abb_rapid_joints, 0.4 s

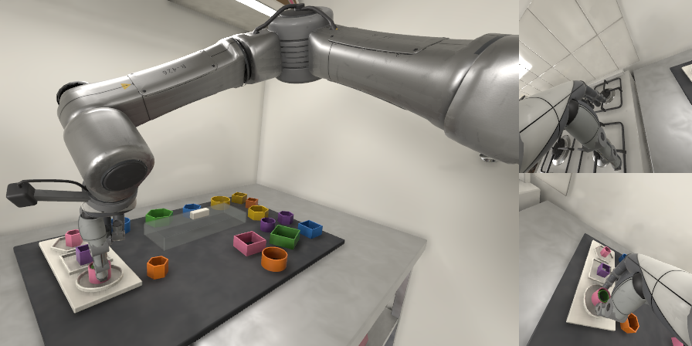R joints 99 64 -107 102 -116 70 -74, 638 -298 51, 0 -1 -100, 77 -64 0, 16, tips 15 28 134, 17 71 135, 7 49 68, -11 46 60. L joints 86 35 -57 105 58 -100 79, 674 0 255, 0 0 -100, -100 0 0, 104, tips 9 10 133, 25 -112 135, 7 -113 135, -11 -113 131. Torso joints 670. Base. Camera 291 8 320, 27 -93 -23, -95 -30 9
T_ROB_R: MoveAbsJ [98.6,64.0,-107.2,102.0,-115.6,70.3,-73.6], vmax, fine, tool0;
T_ROB_R: g_MoveTo 15.5;
T_ROB_R: Set_thumb [14.9,28.1,134.0];
T_ROB_R: Set_index [17.3,70.9,135.4];
T_ROB_R: Set_middle [7.3,48.7,67.6];
T_ROB_R: Set_ring [-10.7,46.2,60.1];
T_ROB_L: MoveAbsJ [86.3,34.9,-57.1,104.8,57.9,-100.1,79.4], vmax, fine, tool0;
T_ROB_L: g_MoveTo 103.7;
T_ROB_L: Set_thumb [8.8,9.9,133.1];
T_ROB_L: Set_index [24.9,-112.5,134.8];
T_ROB_L: Set_middle [6.5,-112.5,135.3];
T_ROB_L: Set_ring [-11.3,-113.2,131.3];
Set_torso [670.2];
Set_base [0.0,0.0,0.0];

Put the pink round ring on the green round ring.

T_ROB_R: MoveAbsJ [98.5,64.0,-107.3,102.1,-115.8,70.3,-73.4], vmax, fine, tool0;
T_ROB_R: g_MoveTo 18.3;
T_ROB_R: Set_thumb [14.7,25.9,134.2];
T_ROB_R: Set_index [17.0,73.2,135.7];
T_ROB_R: Set_middle [7.3,48.2,68.0];
T_ROB_R: Set_ring [-10.7,46.1,60.4];
Set_base [-0.1,0.0,0.0];
